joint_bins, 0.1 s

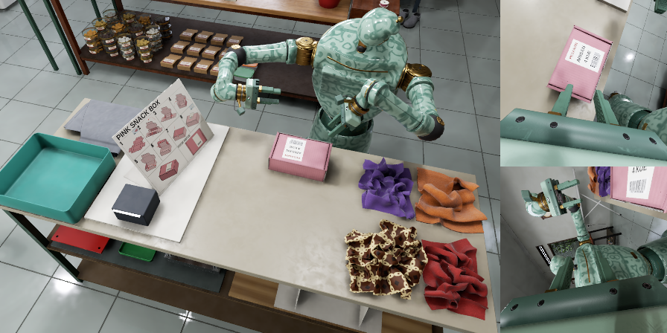R joints 114 61 -84 83 -41 111 -29, 526 -232 1017, -37 92 -9, 5 -8 -100, 40. L joints 113 20 -57 92 -126 115 -38, 581 9 990, 15 -47 -87, -95 -30 0, 40. Torso joints 111. Base. Camera 1533 115 1927, -56 -26 -78, -41 91 0

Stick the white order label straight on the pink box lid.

done
